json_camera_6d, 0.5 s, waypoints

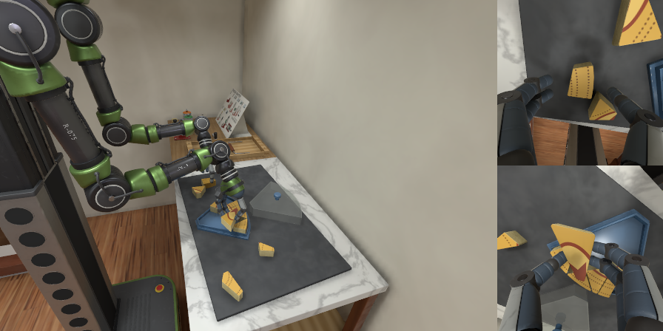R -66 180 897, -9 91 41, -86 -28 43, 30, tips 0 -26 145, 12 24 146, -12 18 147. L -195 45 1174, -5 87 50, 45 46 -76, 80, tips 0 49 145, 12 -48 146, -12 -48 146. Base. Camera 1585, 4 -87 -50
{"right": {"position": [-0.066, 0.180, 0.897], "rotation": [-0.502, 0.313, -0.806, -0.860, -0.276, 0.429], "gripper": 0.030, "thumb": [0.000, -0.026, 0.145], "index": [0.012, 0.024, 0.146], "middle": [-0.012, 0.018, 0.147]}, "left": {"position": [-0.195, 0.045, 1.174], "rotation": [0.890, -0.190, 0.415, 0.454, 0.462, -0.762], "gripper": 0.080, "thumb": [0.000, 0.049, 0.145], "index": [0.012, -0.048, 0.146], "middle": [-0.012, -0.048, 0.146]}, "base": [0.000, 0.000, 0.000]}

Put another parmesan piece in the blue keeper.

{"right": {"position": [-0.094, 0.174, 0.925], "rotation": [0.046, 0.384, -0.922, -0.998, -0.024, -0.060], "gripper": 0.016, "thumb": [0.000, -0.014, 0.141], "index": [0.012, 0.013, 0.143], "middle": [-0.012, 0.007, 0.143]}, "left": {"position": [-0.195, 0.045, 1.174], "rotation": [0.890, -0.189, 0.414, 0.453, 0.463, -0.762], "gripper": 0.081, "thumb": [0.000, 0.050, 0.145], "index": [0.012, -0.047, 0.146], "middle": [-0.012, -0.048, 0.146]}, "base": [0.000, 0.000, 0.000]}
